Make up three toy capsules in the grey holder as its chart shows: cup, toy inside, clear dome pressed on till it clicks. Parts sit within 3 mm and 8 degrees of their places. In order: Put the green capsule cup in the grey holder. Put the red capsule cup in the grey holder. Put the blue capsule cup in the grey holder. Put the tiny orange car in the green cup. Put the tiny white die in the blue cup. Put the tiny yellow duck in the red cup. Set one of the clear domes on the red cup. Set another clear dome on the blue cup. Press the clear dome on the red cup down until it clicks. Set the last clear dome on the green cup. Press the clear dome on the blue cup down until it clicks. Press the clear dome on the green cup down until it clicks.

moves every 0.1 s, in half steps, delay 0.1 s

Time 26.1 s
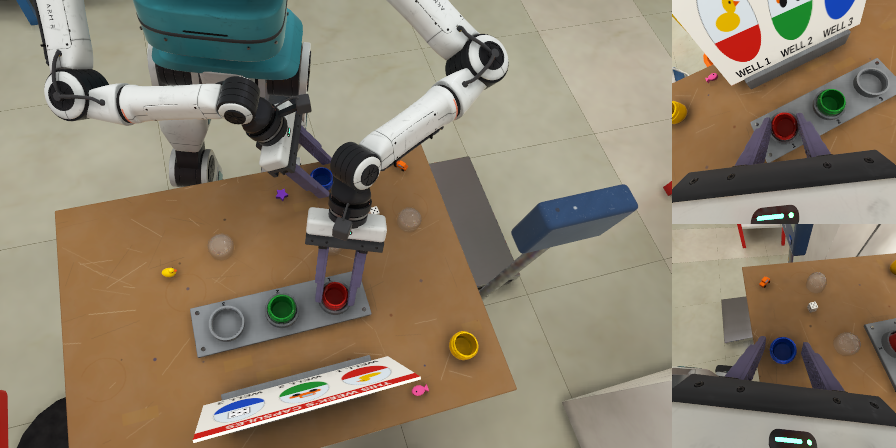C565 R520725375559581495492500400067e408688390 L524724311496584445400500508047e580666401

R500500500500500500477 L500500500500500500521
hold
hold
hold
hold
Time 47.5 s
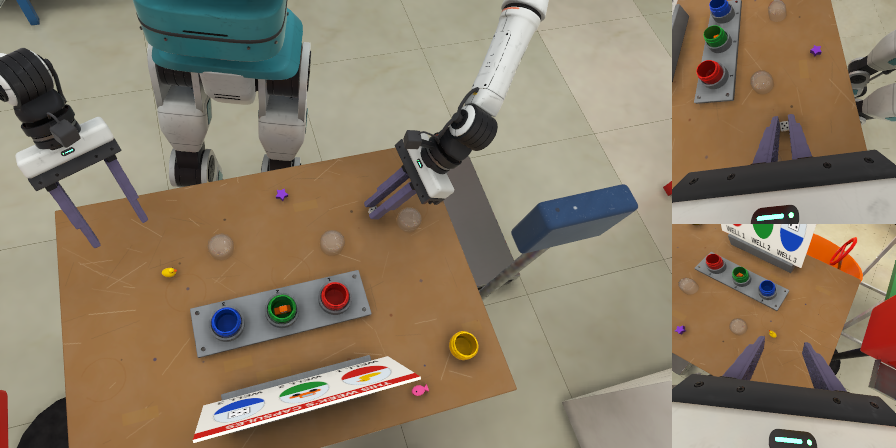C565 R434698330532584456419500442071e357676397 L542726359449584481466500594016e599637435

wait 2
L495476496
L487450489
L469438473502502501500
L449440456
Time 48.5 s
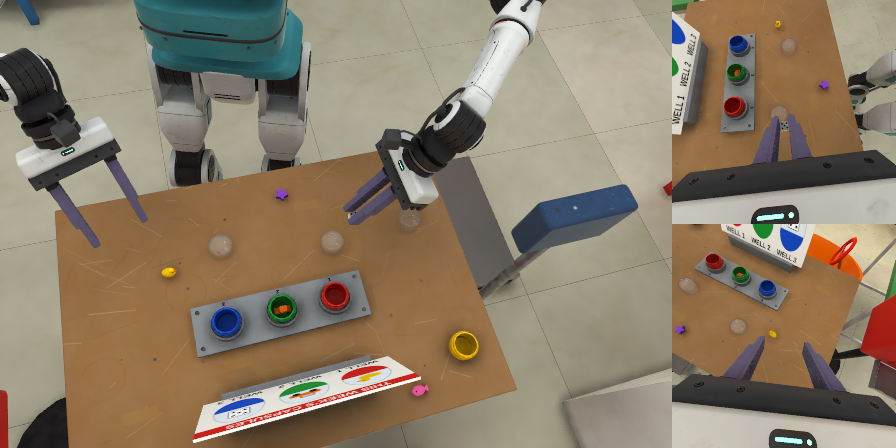C565 R434698330531584456419500442071e357676397 L526709344448584483468500595016e594655420

L423486434500502500500
L423490434497502501500
L423496434497502501500
L423498434500502500500
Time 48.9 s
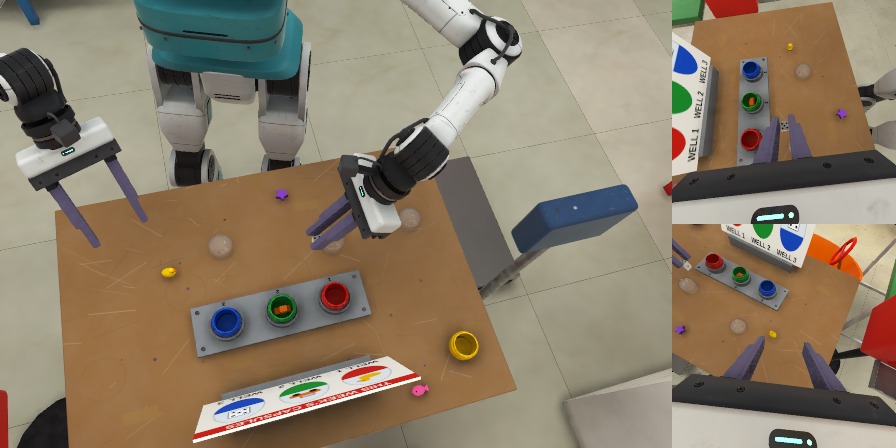C565 R434698330531584456419500442071e357676397 L509706329448584484470500595016e581665401

L423502434500502500500
L423508434498502499500
L425512433498502499500
L425516435497502501500
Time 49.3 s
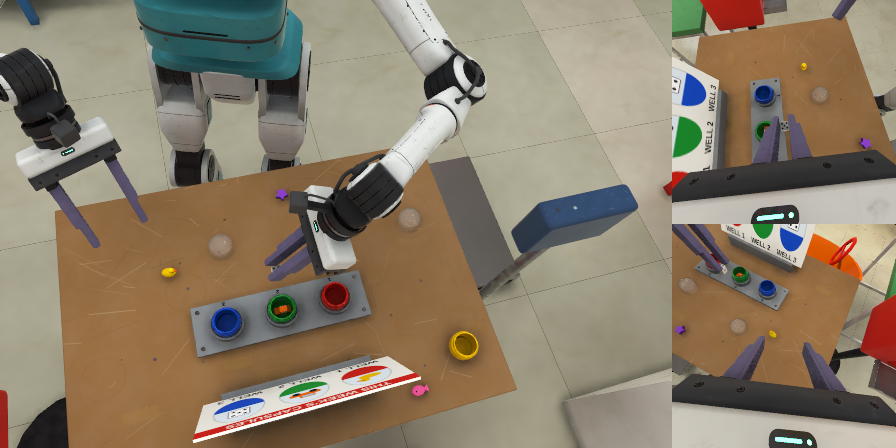C565 R434698330531584456419499442071e357676397 L492707315448584485472499596016e564667385

L430522439
L439528444498500499500
L455530458
L471530473
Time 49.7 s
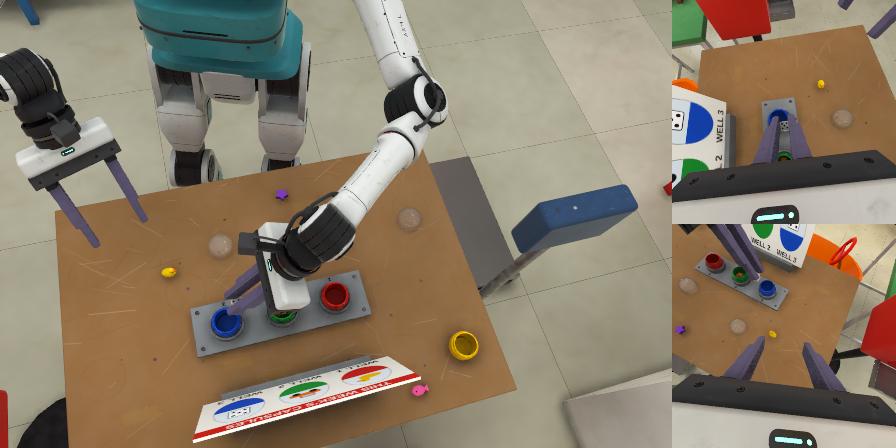C565 R434698330531584456419500442071e357676397 L477712302448584486473499596016e547667376

L487518487497500501500
hold
hold
hold
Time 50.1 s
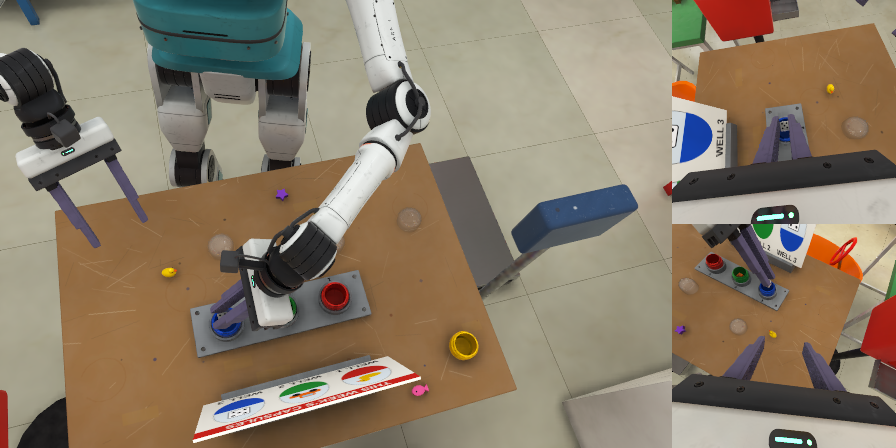C565 R434698330531584456419500442071e357676397 L474715300447584486473500596016e545667375

L503510499
L503520499
L502520501
L500514500498500499536
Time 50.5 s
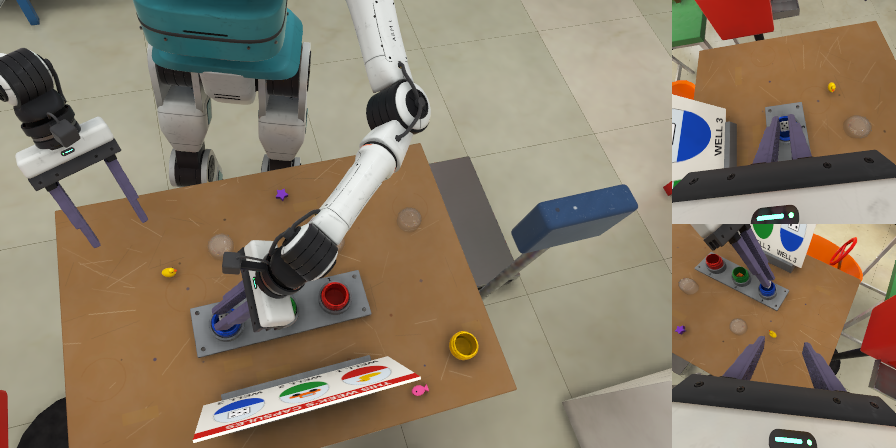C565 R434698330532584456419500442071e357676397 L475718299447584485473500596016e545669376

L500508500
L500502500500500500500
hold
L500500500
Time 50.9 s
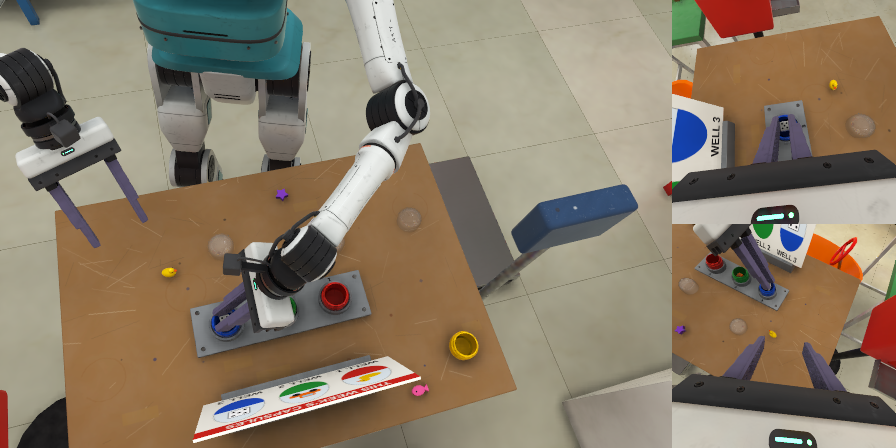C565 R434698330531584456419500442071e357676397 L475720299447584485473501596016e545669376

hold
hold
hold
hold
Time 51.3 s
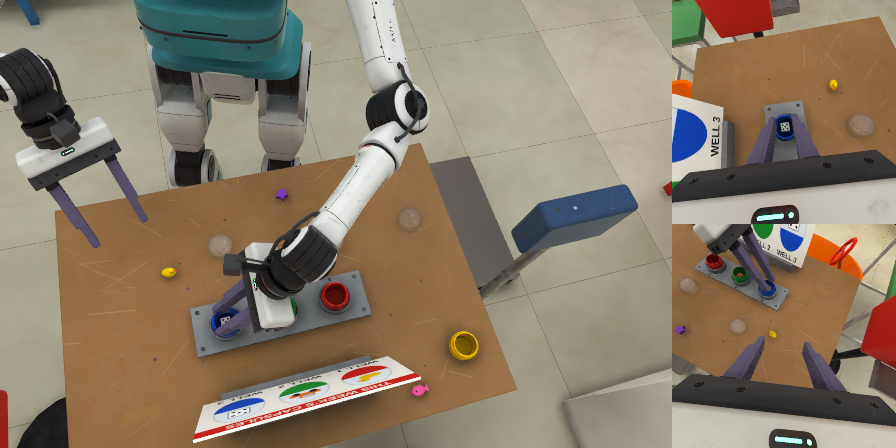C565 R434698330531584456419500442071e357676397 L475720299447584485473501596050e545669376

hold
hold
hold
L488486511
L475476525499502504500
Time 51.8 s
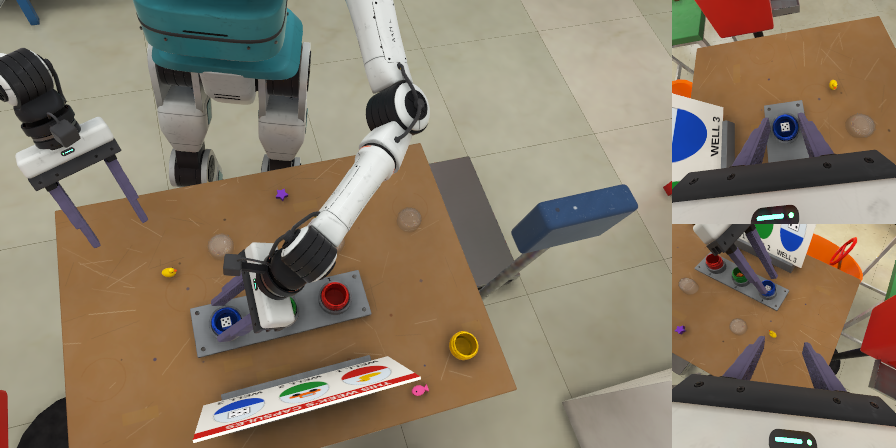C565 R434698330531584456419500442071e357676397 L474719300447584485473501596052e546669376

L458480539498510512500
L446490547497518522482
L443496551496522526500
L447500552496522526500
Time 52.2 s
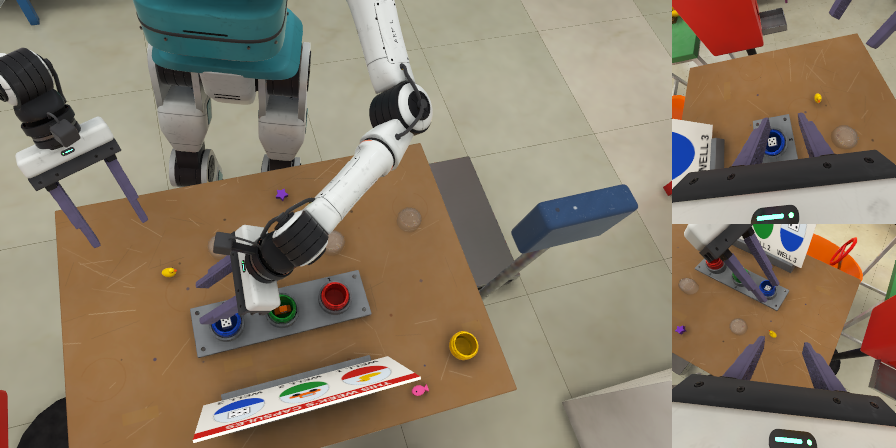C565 R434698330532584456419500442071e357676397 L464716309437577489482500598052e548674379

L447504552497520527500
L447506550500520525500
L454508544499518521500
L463508534499514516500
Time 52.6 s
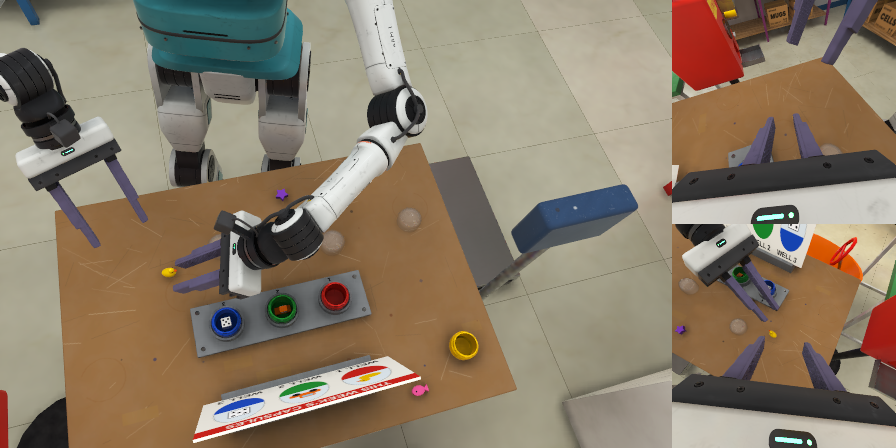C565 R434698330532584456419500442071e357676397 L453717320423563499498500600034e546681384

L478506520501508509500
hold
hold
L498516499500498500500
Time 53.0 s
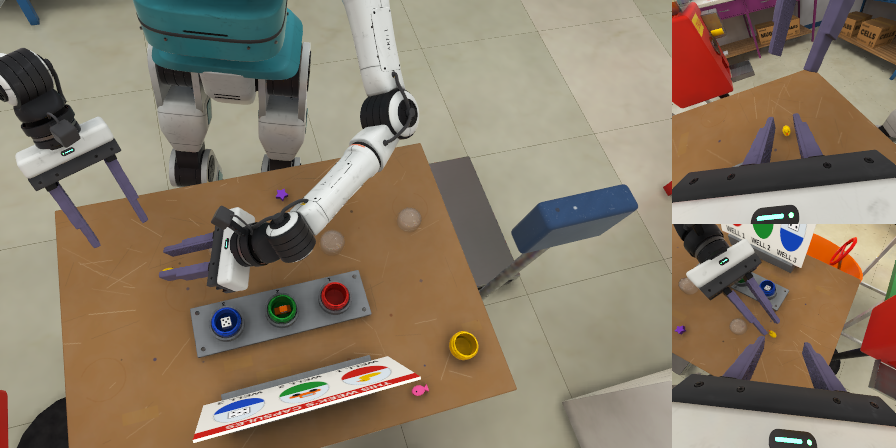C565 R434698330531584456419500442071e357676397 L449718324419559502503500600034e545683384

L496530501
L495530503500498500500
L494524500
L496520501500498500500
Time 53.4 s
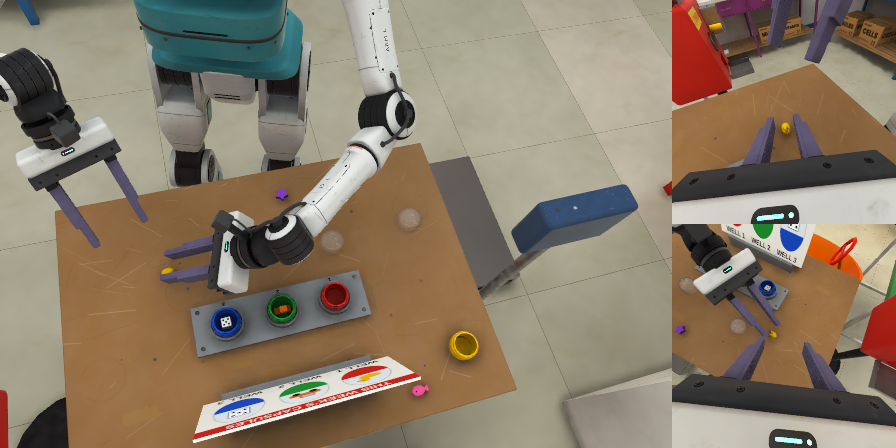C565 R434698330531584456419500442071e357676397 L448724324419559501501500600034e544685386

L499514502
L502506501
L501502498
hold
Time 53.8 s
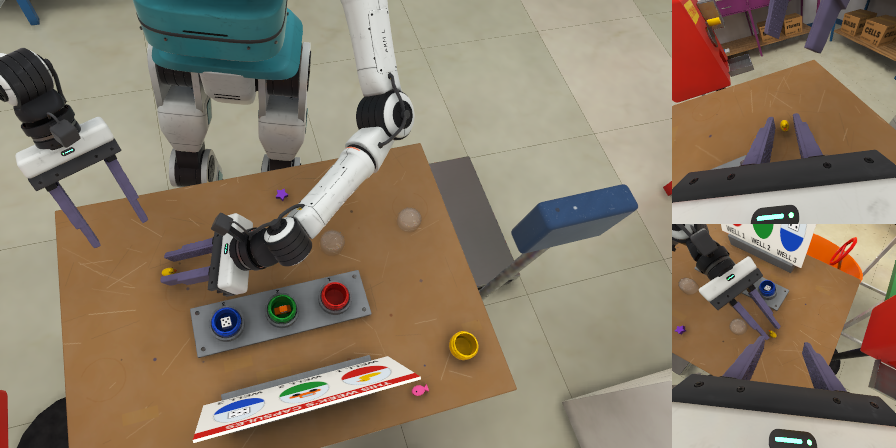C565 R434698330531584456419500442071e357676397 L448725324419559501501500600034e543686386

L500500500500500500474
hold
L500500500
hold
hold
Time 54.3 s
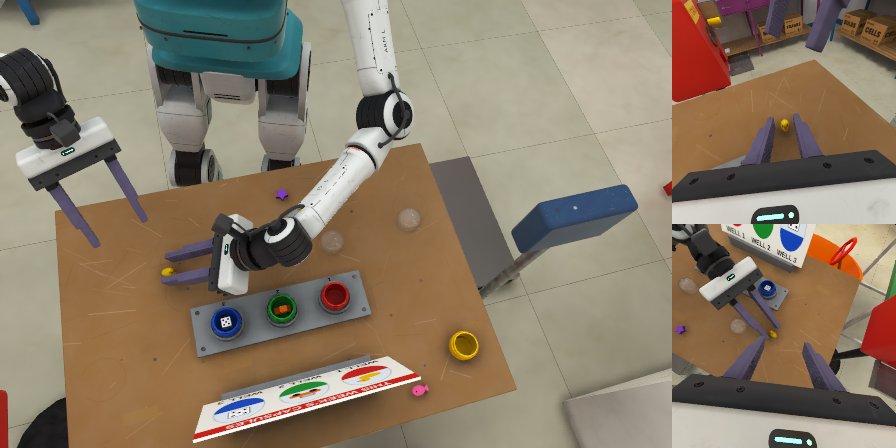C565 R434698330532584456419500442071e357676397 L448726324419559501501500600011e543686386

hold
hold
hold
L504474499500498500497
L511452497500494500500
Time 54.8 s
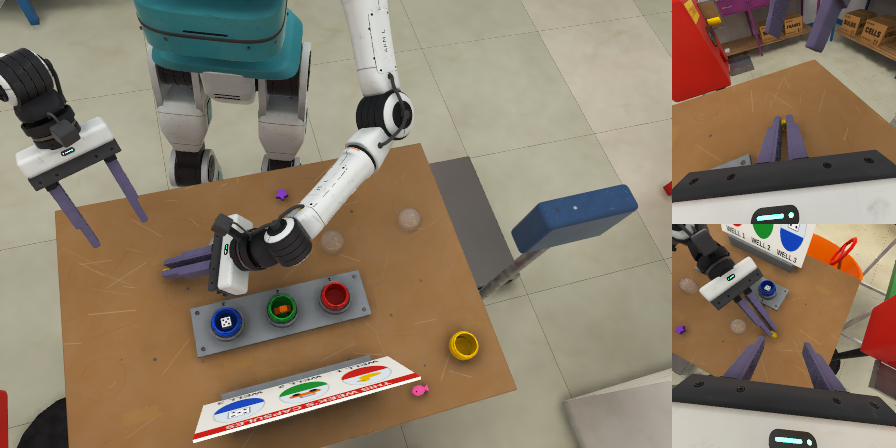C565 R434698330532584456419500442071e357676397 L448725324419559501501500600010e544685386

L515454492499482497506
L518468489499470496500
L520476490501464496500
L522478491501464498500
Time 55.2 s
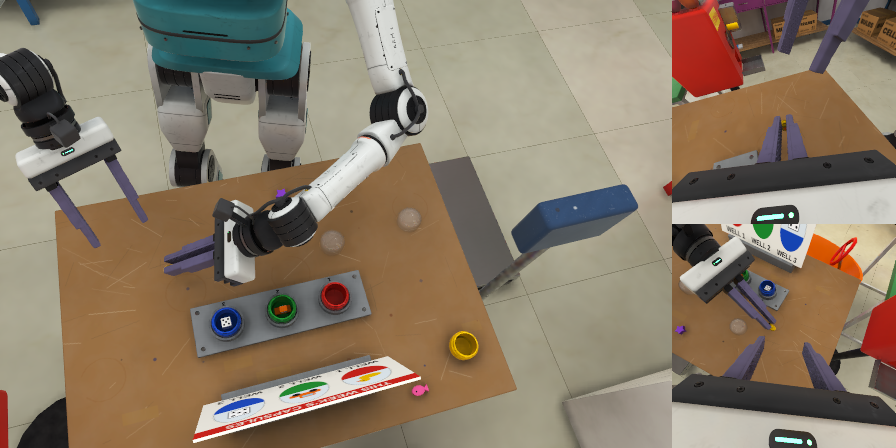C565 R434698330532584456419500442071e357676397 L451716322422561487484501599009e553684389

L523482489503464497500
L525484489503464497500
L527486490501464496500
L528488491503464497500e509508516
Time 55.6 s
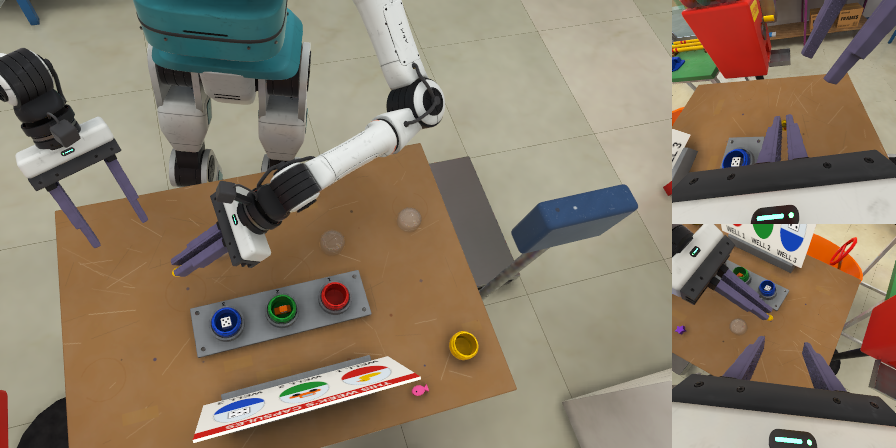C565 R434698330532584456419500442071e357676397 L457712320430563467457500590010e559683393

L529488489503464497500
L529490489503464497500
L528492491504464495500
L528492491503464497500
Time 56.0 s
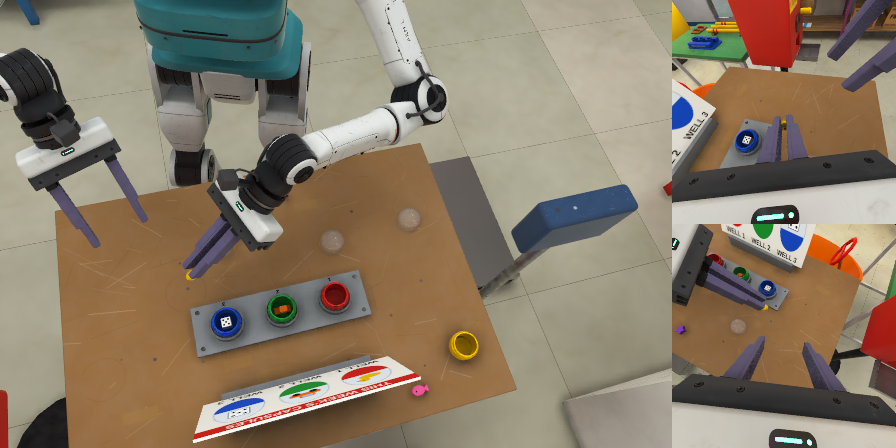C565 R434698330532584456419500442071e357676398 L464709317445566449432500573010e559685395

L530492491503462497500
L530494493503462497500
L530494493505464497500
L532494492505464497500
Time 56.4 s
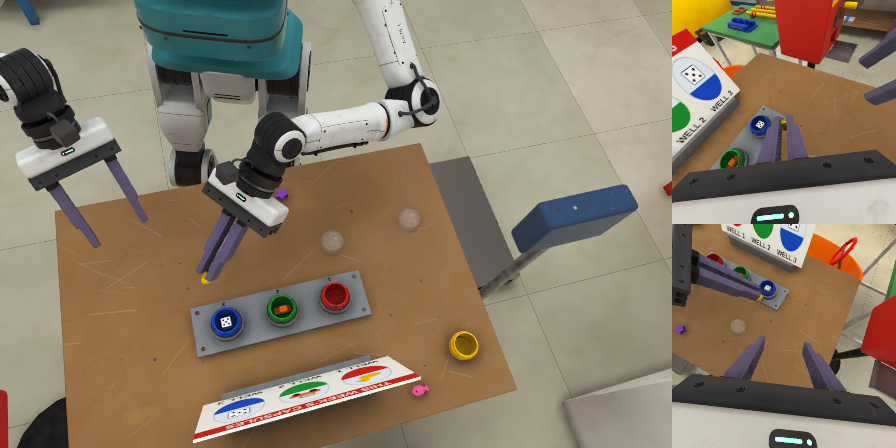C565 R434698330531584456419500442071e357676398 L471707315463569437414500551010e555688395

L530496493505464497500
L529496495503464497500
L531496496503464497500e475502485
L531498496504464499500e485486476
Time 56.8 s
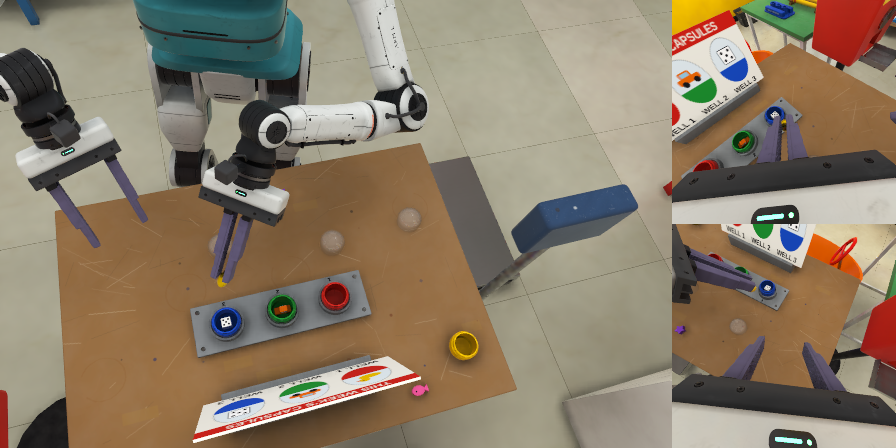C565 R434698330531584456419500442071e357676397 L477707314480571432404500528010e550690393

L531498496504464499500e491476472
L531498496504464499500e492470468
L530498497506464500500e490468467
L530498497506464500500e484472472
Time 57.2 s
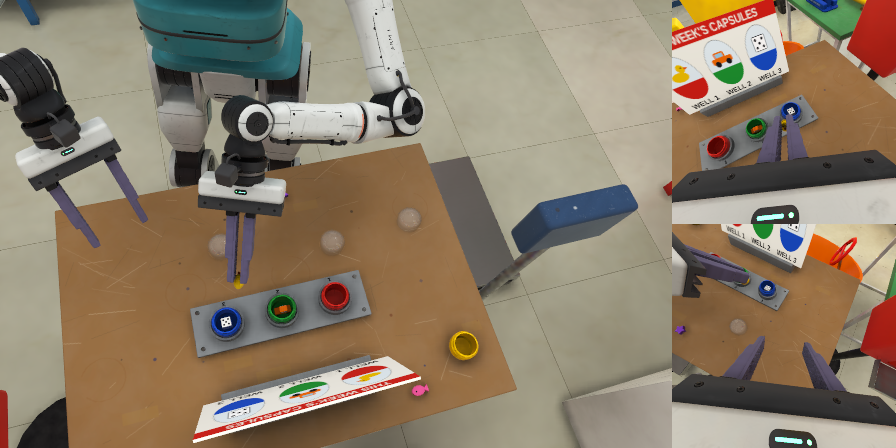C565 R434698330531584456419500442071e357676397 L484706313500573432400500500010e548684386

L530498499504464499500e484474473
L530500499504464501500e486470472
L530500499506464502500e489466471
L530500499506464502500e489462471
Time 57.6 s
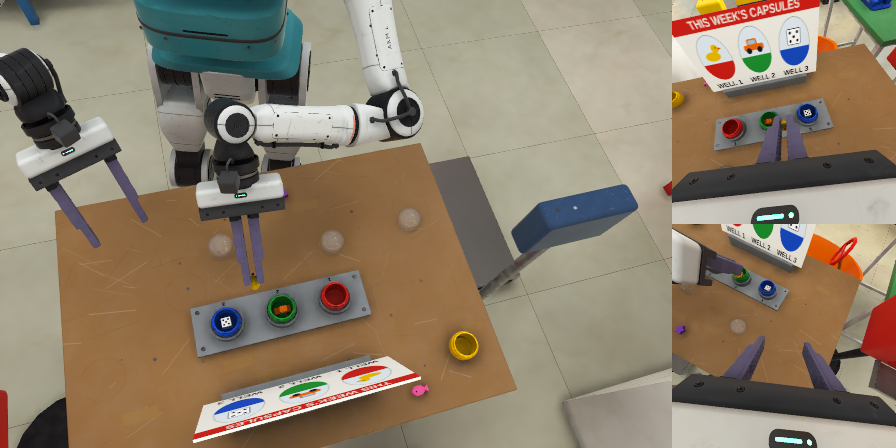C565 R434698330531584456419500442071e357676397 L491706313518575437404500473010e545677380

L529500501504464501500e490462473
L529500501504464501500e489462475
L529502501506464502500e491462478
L529502501505464504500e490462480
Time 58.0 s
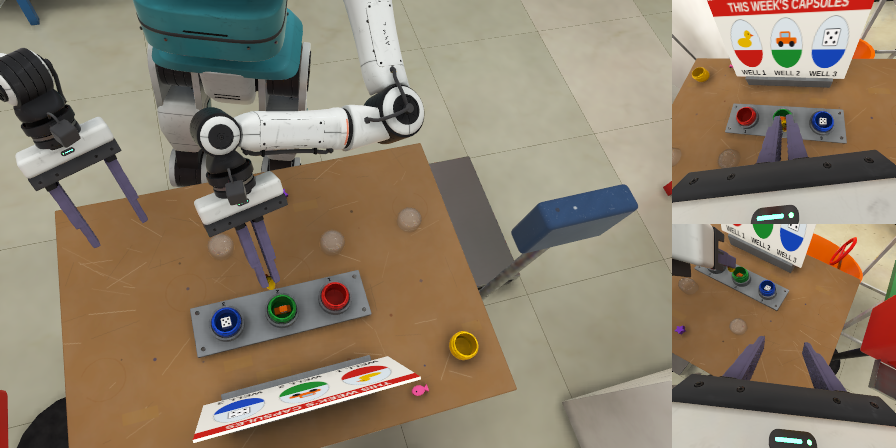C565 R434698330531584456419500442071e357676397 L497706313534577446415500447010e543669375

L527500501503464503500e491464482
L527500501503464503500e491462482
L527502501503464503500e492464485
L527502501503464503500e494466487
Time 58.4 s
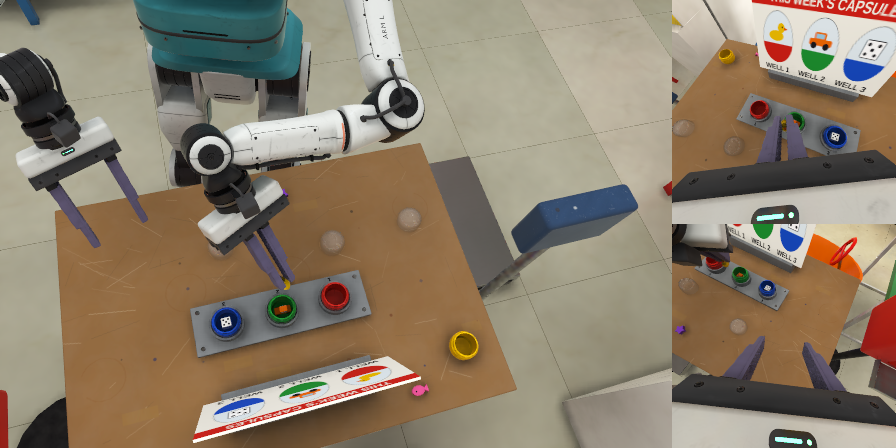C565 R434698330531584456419500442071e357676397 L503706313545580460433500425010e541661371

L527504503503464503500e493468489
L527504503503466505500e495468490
L527504503503466505500e497466491
L528504503503464505500e496468492
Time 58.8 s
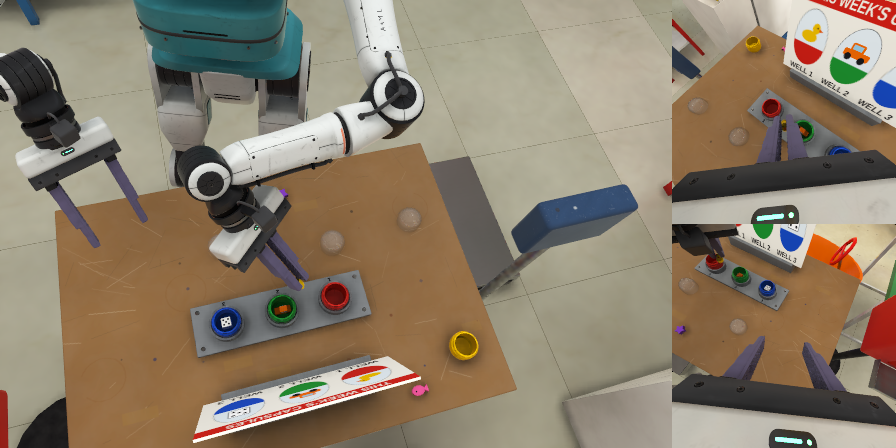C565 R434698330531584456419500442071e357676397 L510707314552582477459500409010e539653369

L527504503501464504500e492466491
L525506502501464504500e494468494
L527506501501464504500e492472493
L527506501501464504500e495472496
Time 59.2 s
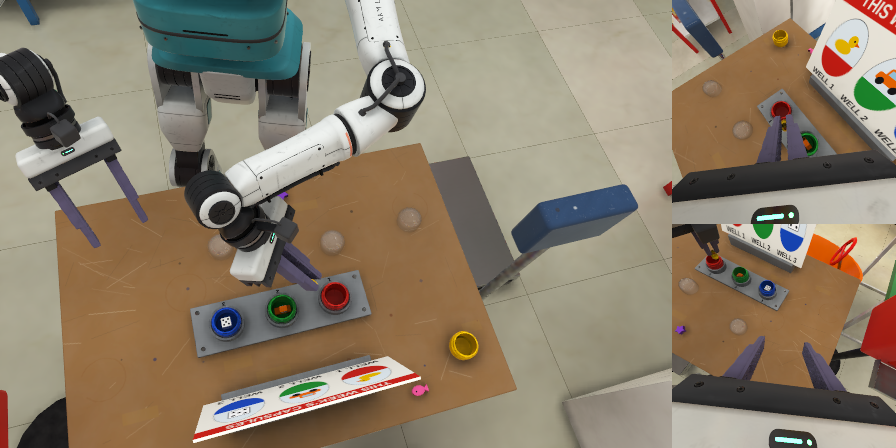C565 R434698330531584456419500442071e357676397 L516708314554584491483500401010e538646367

L527508503501464504500e493474496
L525510502501466504500e494480498
L525510500499466504500e492496497
L526512498499466504500e494504500
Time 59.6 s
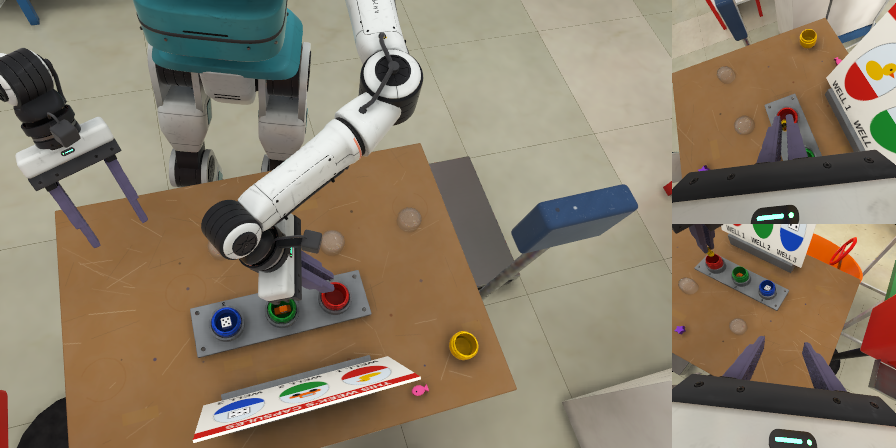C565 R434698330531584456419500442071e357676397 L522710315552585506511500401010e536643366

L528520499499476504500
L528524499499488502500
L517516499500494500500
hold
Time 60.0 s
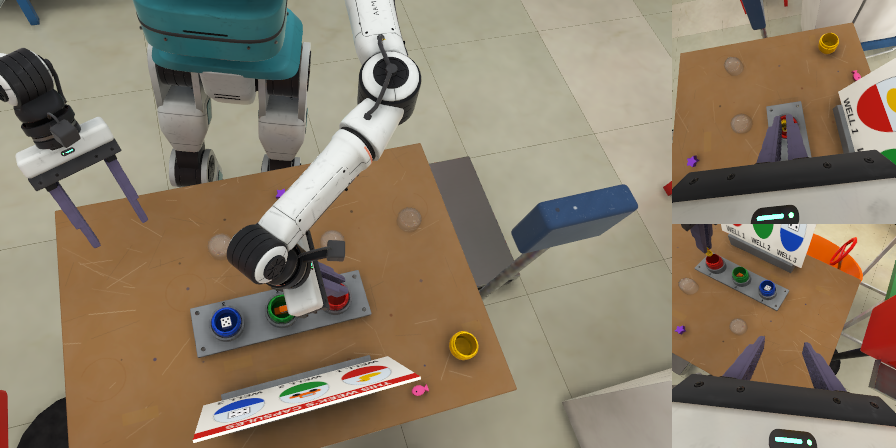C565 R434698330531584456419500442071e357676397 L528714314548586514527500404010e537645367

hold
L500500500
L500502500
L500512500
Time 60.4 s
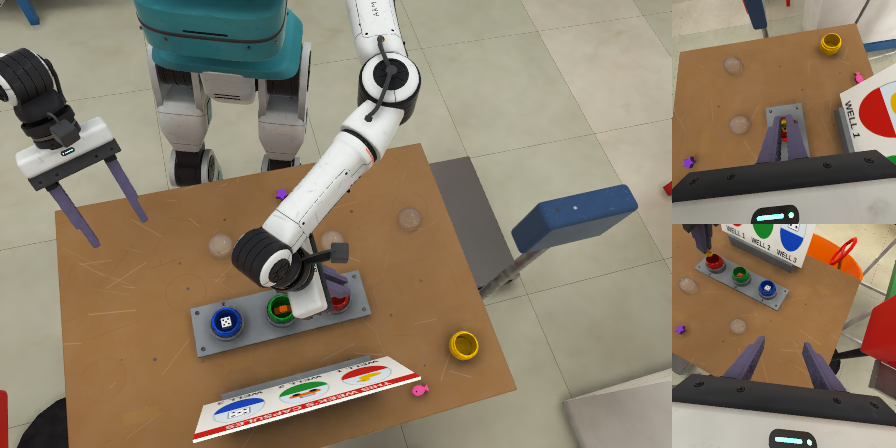C565 R434698330531584456419500442071e357676397 L527714314548586514527500404010e536645367

L500524500
L503526499
L503522499
L500516500
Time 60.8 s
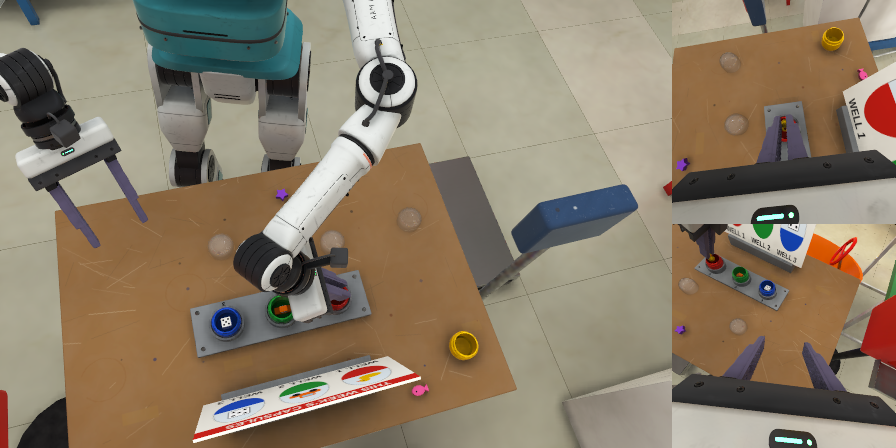C565 R434698330531584456419500442071e357676397 L528720314548586514527500404010e535647367

L498512499500502500510
L498506499499502502504
hold
L498498499
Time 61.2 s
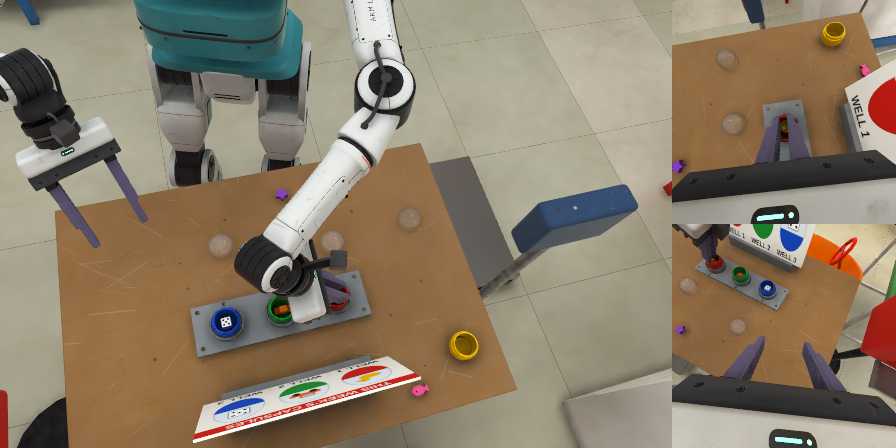C565 R434698330532584456419500442071e357676397 L528721314548587513526500404016e536648367

L496496499
L496490499
L498486499500500500539
hold
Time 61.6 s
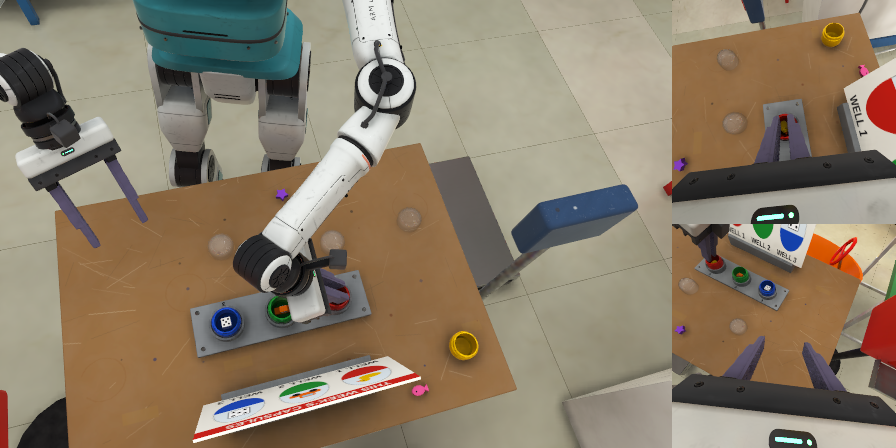C565 R434698330532584456419500442071e357676397 L527719314548587513526500404014e535647367

hold
L500500500
hold
hold
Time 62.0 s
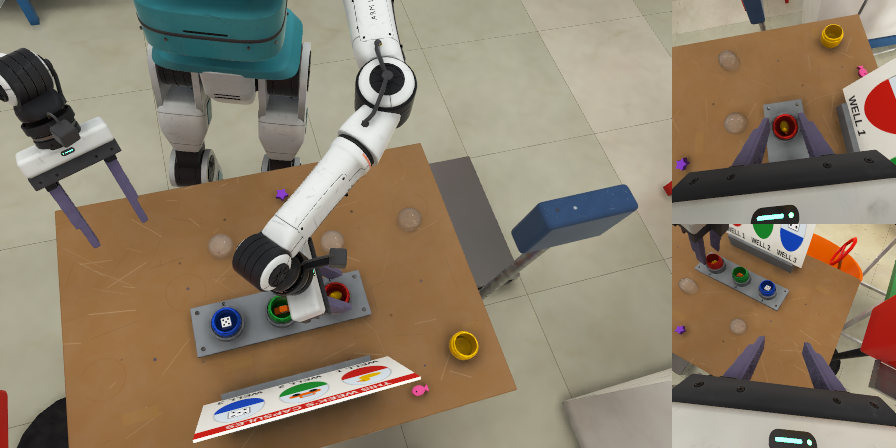C565 R434698330532584456419500442071e357676397 L527719314548587513526500404053e535647367

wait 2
R521512505 L511482512501502498500
R546522509499500497500 L521468524501508498500
R568528512 L528472528500522500500
R579534516498500499500 L528484528500532500518
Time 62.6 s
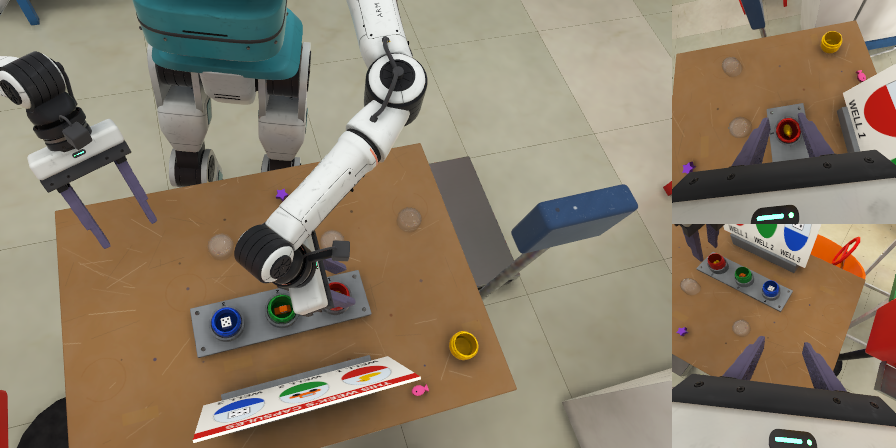C565 R440702331532583455419500442071e362679396 L530715317549586511521500402053e545644369

R585540518496500499500 L530492529501536498500
R585542516497500497500 L528494528503538499500
R581542517497500497500 L527496526502538501500
R573542516497500497500 L525498525500536500500
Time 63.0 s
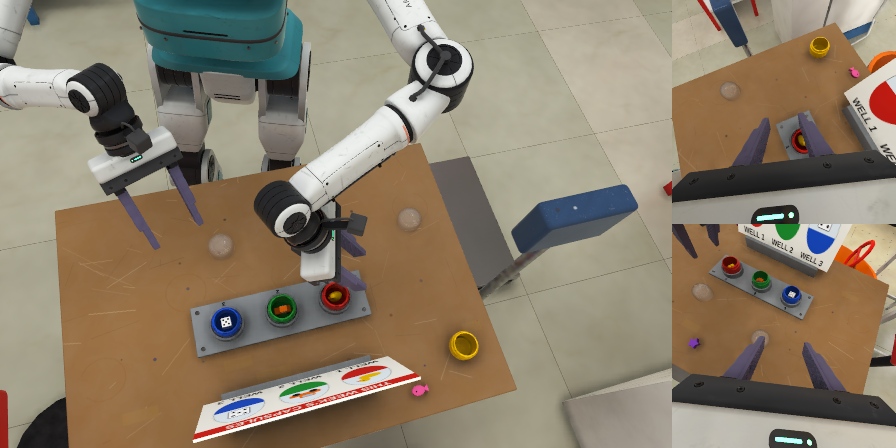C565 R459710335533582454419500442071e375686394 L536712324551586496492500400063e560641375

R558538511 L525500527501536498500
R540530507498500499500 L523500525501536498500
R521518505 L523500525501536498500
L521500524501538498500
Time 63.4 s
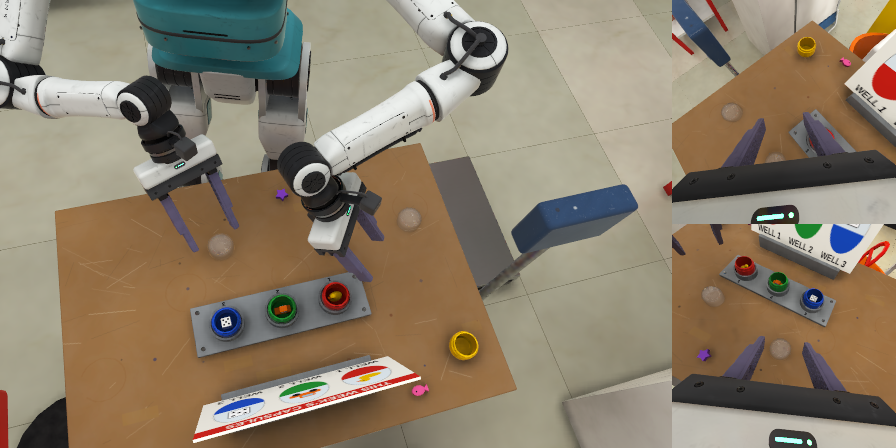C565 R470718337534581453419500442071e381689394 L542713329548586481465500406071e572640384

L521502524500538500500
L521502524500536500500
L521502524501536498500
L521504524501536498500
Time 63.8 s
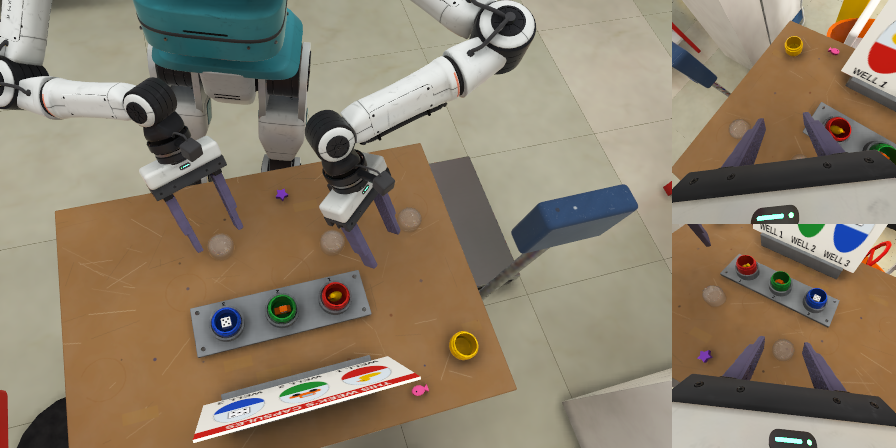C565 R471718337534581452419500442071e381689394 L547713335541585468439500421071e583639395

L521506524500536500500
R500500500 L521504526500538500500
L519504525500538500500
L519506525500536500500
